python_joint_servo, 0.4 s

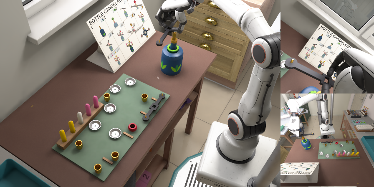R joints 48 -3 99 11 64 -64, 497 -327 1040, 4 1 -100, 98 -20 4, 13, tips 25 43 154, 25 90 157, 9 64 89, -14 60 80, -31 59 73. Torso joints 356. Camera 188 834 1934, 24 -62 -75, -93 -37 1
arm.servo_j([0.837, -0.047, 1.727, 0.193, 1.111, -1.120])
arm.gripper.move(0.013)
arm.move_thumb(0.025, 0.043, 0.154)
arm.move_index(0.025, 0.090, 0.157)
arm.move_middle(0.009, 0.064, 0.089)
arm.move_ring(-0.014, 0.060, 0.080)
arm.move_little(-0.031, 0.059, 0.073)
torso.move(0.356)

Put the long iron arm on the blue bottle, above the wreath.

arm.servo_j([0.911, -0.040, 1.705, 0.200, 1.185, -1.229])
arm.gripper.move(0.000)
arm.move_thumb(0.025, 0.056, 0.149)
arm.move_index(0.027, 0.075, 0.150)
arm.move_middle(0.009, 0.063, 0.089)
arm.move_ring(-0.014, 0.060, 0.079)
arm.move_little(-0.030, 0.059, 0.073)
